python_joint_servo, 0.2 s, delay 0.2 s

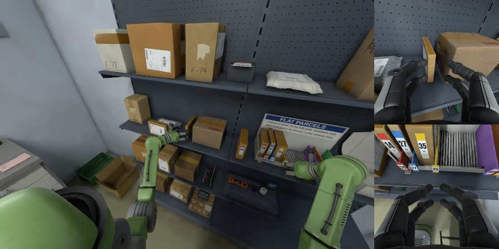R joints 13 10 48 76 53 -123 120, 655 -283 1127, 58 5 -81, 9 -100 0, 12, tips 18 -14 146, 18 14 147, -18 14 146, -18 -15 146. L joints 26 8 33 75 69 -67 67, 722 324 1136, 93 -27 -25, -26 -96 7, 37, tips 18 26 147, 18 -26 147, -18 -26 147, -18 27 146. Torso joints 786. Base. Head 23 34. Camera 116 36 1651, 76 33 -56, 40 -92 0
right.servo_j([0.227, 0.178, 0.837, 1.318, 0.929, -2.148, 2.090])
right.gripper.move(0.012)
right.move_thumb(0.018, -0.014, 0.146)
right.move_index(0.018, 0.014, 0.147)
right.move_middle(-0.018, 0.014, 0.146)
right.move_ring(-0.018, -0.015, 0.146)
left.servo_j([0.447, 0.136, 0.568, 1.315, 1.200, -1.165, 1.164])
left.gripper.move(0.037)
left.move_thumb(0.018, 0.026, 0.147)
left.move_index(0.018, -0.026, 0.147)
left.move_middle(-0.018, -0.026, 0.147)
left.move_ring(-0.018, 0.027, 0.146)
torso.move(0.786)
base.move(0.000, 0.000, 0.000)
head.move(0.410, 0.595)

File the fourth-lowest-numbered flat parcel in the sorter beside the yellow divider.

right.servo_j([0.226, 0.180, 0.835, 1.316, 0.927, -2.147, 2.089])
right.move_thumb(0.018, -0.014, 0.147)
right.move_middle(-0.018, 0.015, 0.147)
left.servo_j([0.424, 0.243, 0.511, 1.205, 1.193, -1.101, 1.103])
left.move_index(0.018, -0.027, 0.147)
left.move_ring(-0.018, 0.027, 0.147)
head.move(0.408, 0.596)
